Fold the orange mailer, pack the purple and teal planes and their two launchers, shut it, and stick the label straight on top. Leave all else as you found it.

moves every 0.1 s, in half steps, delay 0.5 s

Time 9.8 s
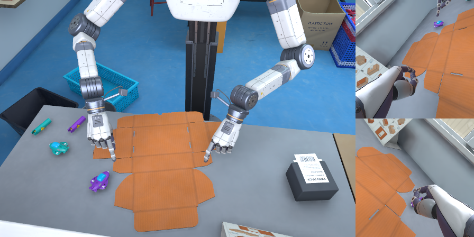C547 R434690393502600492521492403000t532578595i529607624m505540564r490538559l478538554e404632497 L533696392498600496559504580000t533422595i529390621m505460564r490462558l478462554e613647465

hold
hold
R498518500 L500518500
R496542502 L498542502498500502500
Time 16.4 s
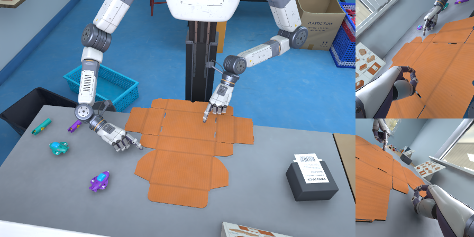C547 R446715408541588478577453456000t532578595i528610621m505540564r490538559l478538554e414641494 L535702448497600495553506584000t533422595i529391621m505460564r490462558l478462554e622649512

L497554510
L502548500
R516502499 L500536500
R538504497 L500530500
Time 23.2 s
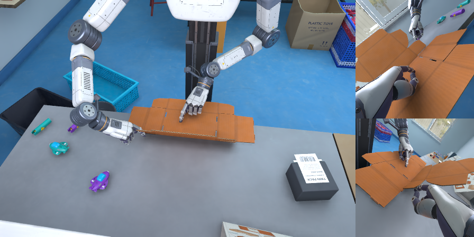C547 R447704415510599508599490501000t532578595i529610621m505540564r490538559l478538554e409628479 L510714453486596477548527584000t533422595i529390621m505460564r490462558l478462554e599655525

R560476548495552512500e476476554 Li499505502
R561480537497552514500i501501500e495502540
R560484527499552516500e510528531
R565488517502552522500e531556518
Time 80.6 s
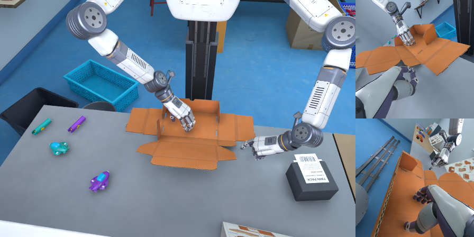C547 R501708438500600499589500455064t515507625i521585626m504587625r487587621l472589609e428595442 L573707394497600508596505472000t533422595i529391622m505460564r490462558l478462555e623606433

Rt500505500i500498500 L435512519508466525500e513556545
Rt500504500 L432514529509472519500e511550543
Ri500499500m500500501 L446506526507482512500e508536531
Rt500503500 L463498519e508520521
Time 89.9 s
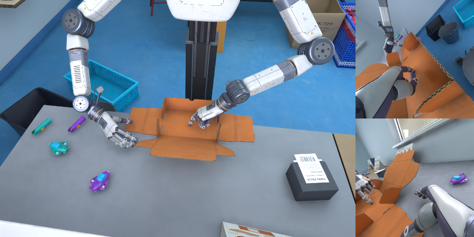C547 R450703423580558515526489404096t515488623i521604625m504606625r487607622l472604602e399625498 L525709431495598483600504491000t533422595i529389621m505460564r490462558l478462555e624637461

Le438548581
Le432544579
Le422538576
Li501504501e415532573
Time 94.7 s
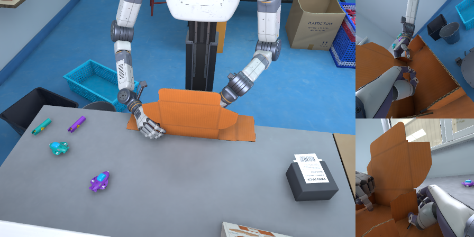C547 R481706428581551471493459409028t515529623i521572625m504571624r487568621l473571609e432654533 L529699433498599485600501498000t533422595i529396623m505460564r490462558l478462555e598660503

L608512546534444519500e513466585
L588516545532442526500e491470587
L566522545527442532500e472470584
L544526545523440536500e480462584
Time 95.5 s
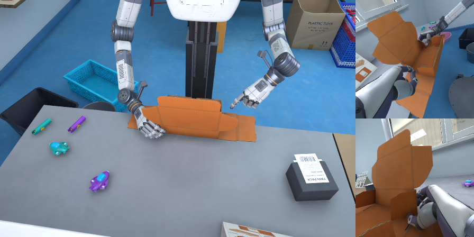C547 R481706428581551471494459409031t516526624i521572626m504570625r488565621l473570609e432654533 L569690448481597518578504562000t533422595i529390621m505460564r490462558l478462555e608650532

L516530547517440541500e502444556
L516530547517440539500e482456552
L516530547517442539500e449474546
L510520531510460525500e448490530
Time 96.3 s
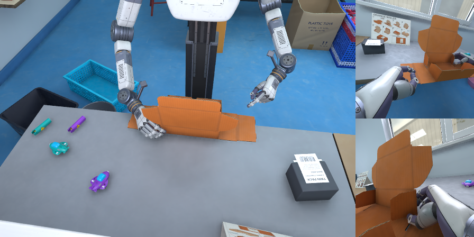C547 R481706428581551471494459409030t516526624i521572626m504570625r488565621l473570609e432653533 L577699465425566500505506600000t533422595i529390621m505460564r490462558l478462555e605631559

hold
hold
hold
L500498502
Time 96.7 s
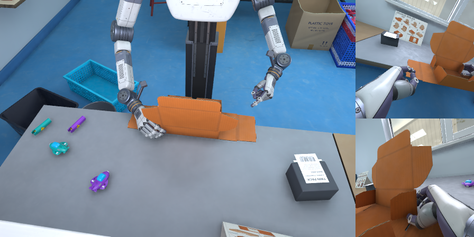C547 R481706428581551471494459409030t516526625i521572626m504570625r488565621l474570609e432654533 L578701468419557488486500599000t533422595i529390621m505460564r490462558l478462555e598630563

hold
L500500500
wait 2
L497490484495522486500
L493480466488544473500
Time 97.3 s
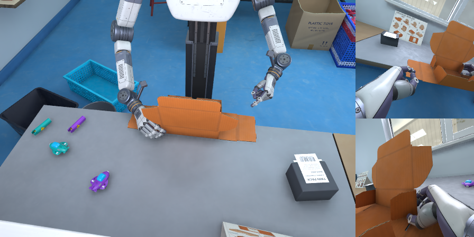C547 R481706428581551471494459409030t516526625i521572626m504570625r488565621l474570609e432653533 L578701469419557489486500599000t533422595i529390621m505460564r490462558l478462555e598630563

L491472455483558463500
L491474455483558463500
L489472457483558461500
L489472457483558463500
L487472457483558463500
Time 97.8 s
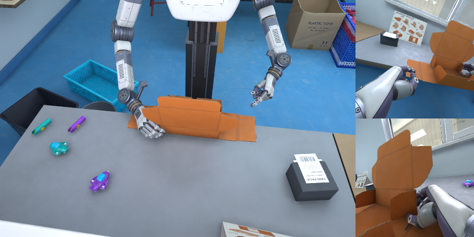C547 R481706428581551471494459409030t516526625i521572626m504570625r488565621l474570609e432653533 L578701468420559491490501599000t533422595i529390621m505460564r490462558l478462555e600630562

L485476457483556463500
L479476459481556463500
L471476460479556463500
L453478459475556466500
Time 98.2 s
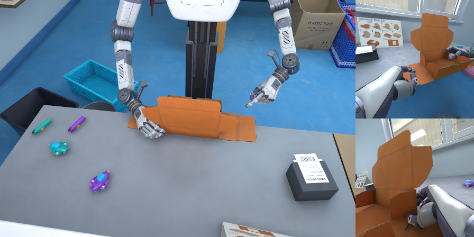C547 R481706428581551471494459409030t516526625i521572626m504570625r488565621l474569609e432653533 L577696460438577511530510595000t533422595i529390621m505460564r490462558l478462555e617631552

L435482459472556470500e508536399
L413486461468554476500e481550405
L397490462465552483500e461558413
L385498463463550487500e446560418
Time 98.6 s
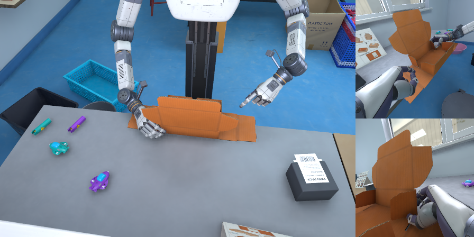C547 R481706428581551471494459409030t516526625i521572626m504570625r488565621l474569609e432653533 L575692453466592520566508575000t533422595i529390621m505460564r490462558l478462555e632632535

L387508466465548489500e438554424
L391526470467546492500e433548437
L398546476472542496500
L410566481476536498500
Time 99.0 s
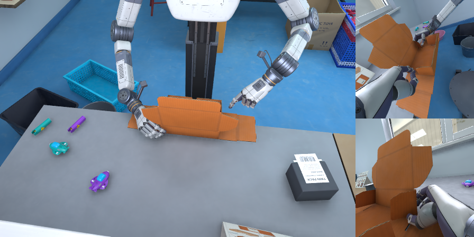C547 R481706428581551471494459409030t516526625i521572626m504570625r488565621l474569609e432654533 L564689445492599511589502545000t533422595i529390621m505460564r490462558l478462555e635639516

L423576486480530500500
L449572492486520501500
Rt499499500 L478560496
R502502500l500499500 L496546498498502502500
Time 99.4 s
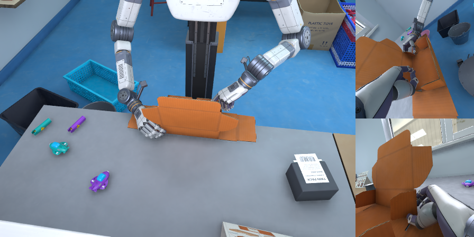C547 R481706428581551471494459409030t516526625i521572626m504570625r488565621l474569609e432653533 L543690437501599488599501513000t533422595i529390621m505460564r490462558l478462555e623649501

R502500500t500499500i500501500m500501500r500501500l500501500 L500532500
R500498500t500496500i500504500m500504500r500504500l500504500 L500518502
R500494500t500494500i500506500m500506500r500506500l500506500 L502516502
R498490502t500483500i500514500m500512500r500514500l499516500
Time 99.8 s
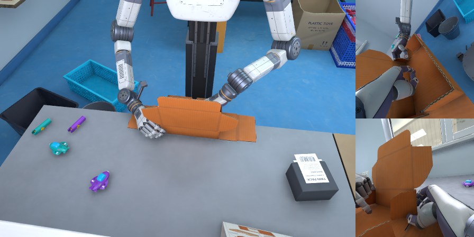C547 R481706428581551471494459409030t517526625i521572626m504570625r488565621l474569609e432653533 L528703434498597475600500492000t533422595i529390621m505460564r490462558l478462555e613655495

R498486504502498498500t499482499i500514499 Li501501501
R499486508t499485499i501511499r500511500
R499488508502496500500t499497500
R503490508t500503501i501502500m500499500r500499500l499496500
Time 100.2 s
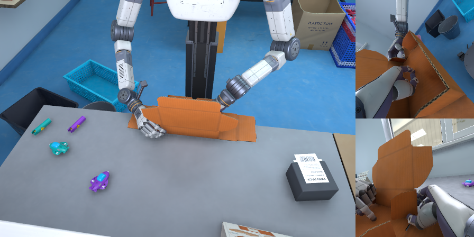C547 R481706428581551471494459409033t516525624i521574626m504571625r488567621l474571609e432653533 L527708433495596474600502491000t533422595i528390621m505460564r490462558l478462555e612655495

R505494508t500511500i501496500m500498499 Li502503501
R509500509500504500500t501516499i501490500m500496499
R513504509500508500500t502521497i501487500m500495499 Li502504501
R513508507500508500500t502511499i501493500m500497500
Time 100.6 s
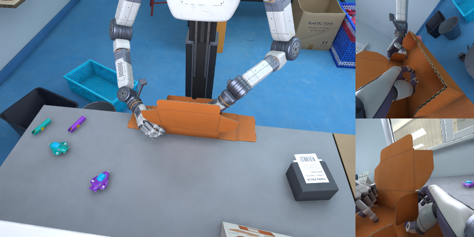C547 R481704429581551472494460408064t515507624i520588625m504583625r487581622l473586609e430652534 L527709433494596474600503491000t533422595i528388621m505460564r490462558l478462555e613655495

R512510505t502507499i501493500m500495500r500495500l500495500 Li502504502
R506514502500502502500t500500501i500495500m500495501r500493500l500492500
R504516502t500498501i500495500r500493500 L502512502499500492500i503505502
R500512500t500497501r500495500l500496500 Li503504501
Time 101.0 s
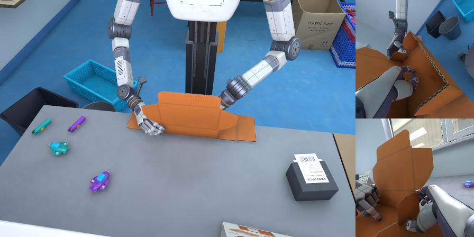C547 R481703431582551473494461408055t514514624i520586625m504581625r487580622l472582609e430651536 L526709433494596474600504491000t533422595i528388621m505460564r490462558l478462555e613655495

R498510500t500497501i500498500l500498500 L502512502i502505502
R498506496t500497501 L504510500
R498504494t500497500 L504508496i502506502
R499502490 L501508490
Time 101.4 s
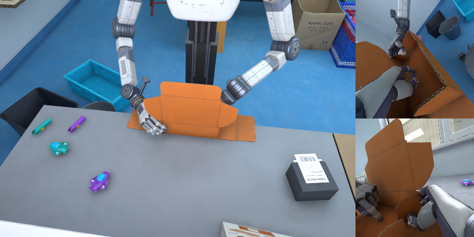C547 R483704432581551470490461409038t516526623i521581625m504576625r487577622l472579609e433653538 L526709433494596474600503491000t533422595i528388621m505460564r490462558l478462555e613655495

R499502486t498497500 L501508486
R497502484 L501508484
R497504482i500499500 L503510484i499506502
R497504486t497499500 L501510484
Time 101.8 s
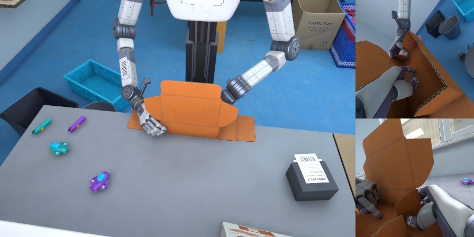C547 R483706432580551470490461409039t516523624i521580625m504574626r488571622l472573609e434653537 L526709433495596474600503491000t533422595i528389621m505460564r490462558l478462555e612655495

R497502488 L505502490i498507502
Ri500501500 L516466495504492496500i497508502e504500506
L532428500508486495500i497508502e519494511
Rt496499500 L557408508516476499500i497499500e537484517
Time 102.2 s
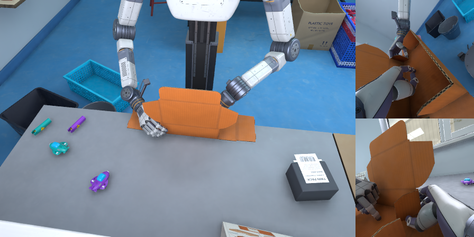C547 R483706430580551470491461408041t518520624i521579625m504573625r488571622l472573609e434653535 L526708432495597474599503490000t533422595i533389621m505460564r490462558l478462555e612655493

R500502498t497499500i500499500 L581418516524468500500i498496499e552474524
L602438522532460502500i499495499e563466539
L610456526535454505500
L615478531537452509500i500498500
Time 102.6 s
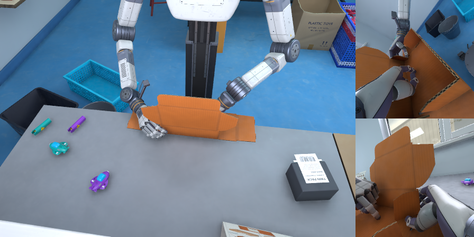C547 R483706428581551470491461408042t518519624i521578625m504573625r488571622l473573609e434654534 L527707430496597475600501491000t533422595i531394622m505460564r490462558l478462555e612655492

L617494537537448513500
L615508539535446515500e551444594
L606514542534444519500e530450602
L586518544532442526500
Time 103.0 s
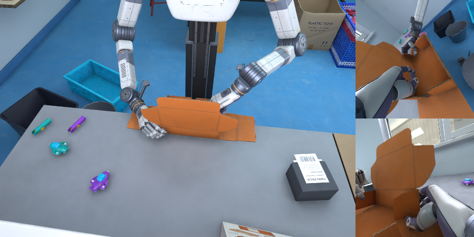C547 R483706428580551470491461408042t518519624i521579625m504573625r488571622l473573609e434654534 L541691433500599488599502511000t533422595i529392622m505460564r490462558l478462555e621651497

L561522543529442532500
L543526543523440536500
L531528544521440537500
L523528544519440539500
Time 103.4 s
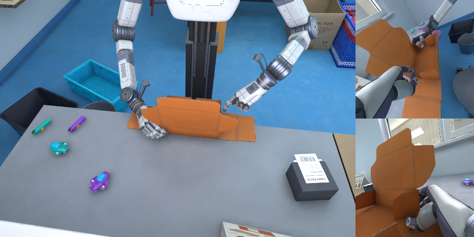C547 R483706428580551470491461408042t518519624i520579625m504573625r488571622l473573609e434654534 L562688441491599511590503544000t533422595i529390622m505460564r490462558l478462555e633640512

L519528545519440539500
L519530545517440539500
L518530547519442539500
L516530547519440541500
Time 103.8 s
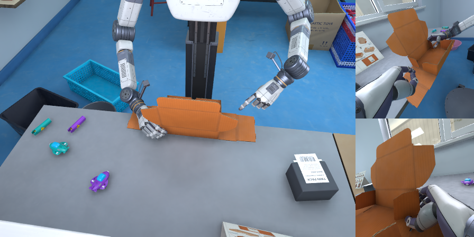C547 R483706428580551470491461408042t518519624i520579625m504573625r488571622l473573609e434654534 L575692449464591521565508576000t533422595i529390622m505460564r490462558l478462555e632634532

L515528545517444537500
L508520529510462525500
Rt496499500
L500502500
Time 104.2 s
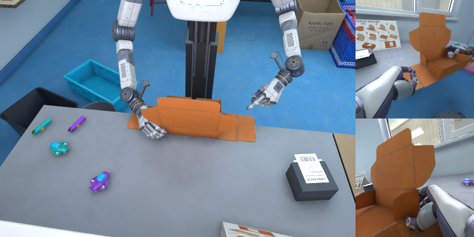C547 R483706428580551470491461408042t518519624i520579625m504573625r488571622l473573609e434654534 L578696457435576511527509596000t533422595i529390622m505460564r490462558l478462555e619632549

hold
hold
R500500500t498500500
R500498498t501500500
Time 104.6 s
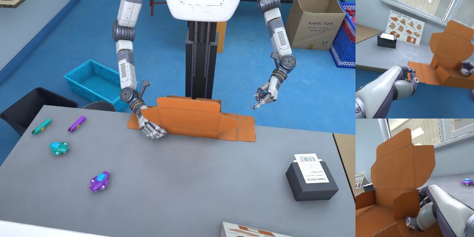C547 R483706428580551470491461408042t518519624i520579625m504573625r488571622l473573609e434654534 L581701465419558492491501600000t533422595i529390622m505460564r490462558l478462555e603632560

R500496498t500498500i500502500m500502500r500502500l500502500
Rt500495500i500505500m500505500r500505500l500505500
R500496500500502500500t499488500i500512500m500513500r500516500l500514500
R500498502502502500500t498484500i500515500m500514500r500517500l500513500
R500498504504504500500t496485500i501513500l501509499
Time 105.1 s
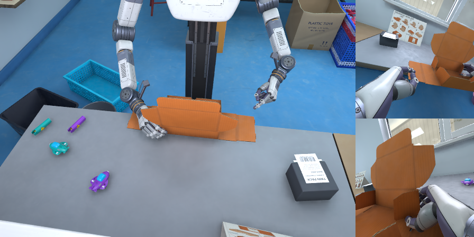C547 R483706428580551470491461408042t518519624i520579625m504573625r488571622l473573609e434654534 L581701465418557491490501599000t533422595i529390622m505460564r490462558l478462555e603632560

R500500506506504500500t495488499i501508499e486492503
R500500506508502499500t494489499i501504499l500503499e484492503
R502500506508502499500t493491499i501501499e486492503
R502498506506504500500t495498500i501495500e494496506
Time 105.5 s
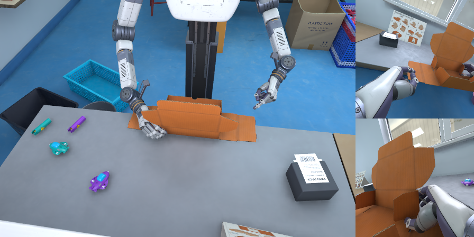C547 R483706428580551470490461408053t518514624i520585625m504579626r487577622l472580610e434654534 L581701465418557491490501599000t533422595i529390622m505460564r490462558l478462555e603632560

R502500506506504500500t497501500i501494501e497496508
R502500506504502500500t497503500i500497501m500499500e501498508
R500500504504502500500t498509500i500496501m500497500r500496500l500497501e502500506
R500504502t500514500i500493501m500496500e506502504
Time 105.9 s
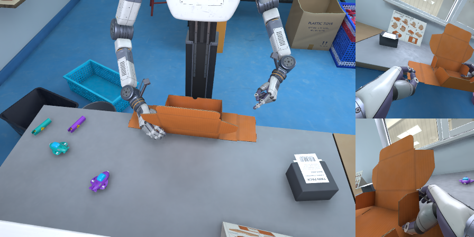C547 R483705428580552470488464407073t519505625i521596625m504589625r487590622l473589609e431652535 L581701465418557491490501599000t533422595i529390622m505460564r490462558l478462555e603632560

R500510500e510506501
R502512500496500502500t501506500i500495500m500496500r500496500l500495500e520508502
R500510502492500503500t500501499i500497499m500495499r500494500l500494500
R500504504484500503500i500497499r500494500l499494500
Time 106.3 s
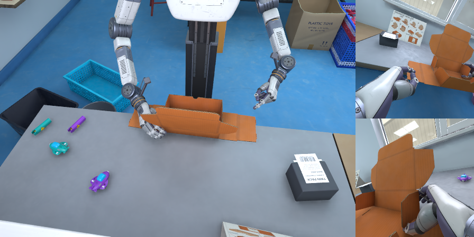C547 R483705430580553471486469406073t516503625i521593626m504589625r487590622l473591608e430651536 L581701465418557491490501599000t533422595i529390622m505460564r490462558l478462555e603632560

R500500506478500504500t496500500m500496500r500494500l499495500
R502496506474500504500i500498500
R502494506472500504500t495499500r500497500
R502496506474500504500t495498500l500499500
